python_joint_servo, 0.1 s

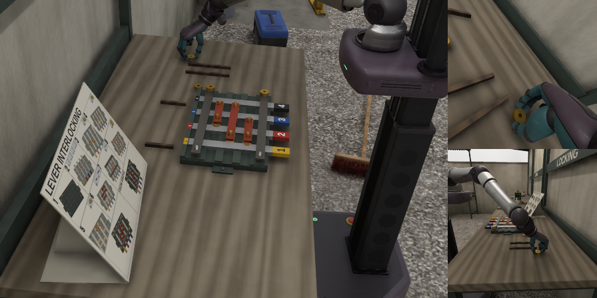R joints 41 91 -17 31 -117 -55 84, 618 -413 17, 0 0 -100, 94 35 0, 23, tips 15 27 125, 24 65 125, 6 65 125, -10 40 65, -21 39 59. Torso joints 843. Base. Camera 513 1410 951, -2 -80 -60, -100 -2 5
arm.servo_j([0.716, 1.587, -0.291, 0.538, -2.035, -0.957, 1.470])
arm.gripper.move(0.023)
arm.move_thumb(0.015, 0.027, 0.125)
arm.move_index(0.024, 0.065, 0.125)
arm.move_middle(0.006, 0.065, 0.125)
arm.move_ring(-0.010, 0.040, 0.065)
arm.move_little(-0.021, 0.039, 0.059)
torso.move(0.843)
base.move(0.000, 0.000, 0.000)

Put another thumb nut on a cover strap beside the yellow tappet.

arm.servo_j([0.716, 1.585, -0.291, 0.540, -2.035, -0.958, 1.469])
arm.gripper.move(0.007)
arm.move_thumb(0.017, 0.043, 0.120)
arm.move_index(0.023, 0.059, 0.124)
arm.move_middle(0.006, 0.058, 0.122)
arm.move_ring(-0.010, 0.040, 0.063)
arm.move_little(-0.021, 0.039, 0.056)
